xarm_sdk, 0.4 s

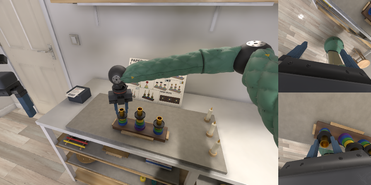R 670 71 126, 0 0 -100, 16 -99 0, 39. L 447 364 326, 0 0 -100, 0 -100 0, 110. Camera 150 1 585, 83 -3 -55, -4 -100 0
right.set_servo_cartesian([670.2, 71.0, 125.6, -180.0, 0.0, 9.5])
right.set_gripper_position(303)
left.set_servo_cartesian([446.7, 363.9, 326.3, 179.8, 0.0, 0.0])
left.set_gripper_position(850)

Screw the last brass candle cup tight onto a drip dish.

right.set_servo_cartesian([670.2, 70.9, 125.3, -180.0, 0.0, 9.1])
right.set_gripper_position(2)
